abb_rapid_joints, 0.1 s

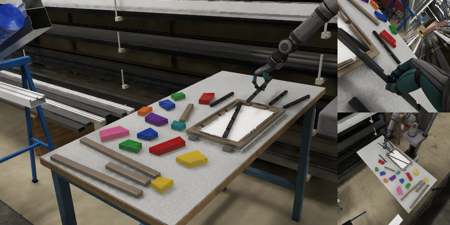R joints 54 45 36 106 -29 7 -12, 520 -132 60, -4 0 -100, 99 12 -4, 8, tips 12 30 104, 17 50 104, 3 51 105. Torso joints 580. Base. Camera -114 1217 575, 61 -69 -39, -76 -64 -4
MoveAbsJ [54.1,45.2,36.4,106.2,-28.9,7.4,-12.1], vmax, fine, tool0;
g_MoveTo 8.0;
Set_thumb [11.8,29.7,104.4];
Set_index [17.5,49.8,104.4];
Set_middle [3.2,50.9,104.5];
Set_torso [580.3];
Set_base [0.0,0.0,0.0];

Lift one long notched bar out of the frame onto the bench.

MoveAbsJ [65.8,56.2,44.6,94.6,-35.6,13.3,-16.3], vmax, fine, tool0;
g_MoveTo 0.0;
Set_thumb [12.7,40.9,100.9];
Set_index [17.6,43.2,102.6];
Set_middle [3.4,47.5,103.3];
Set_torso [579.4];
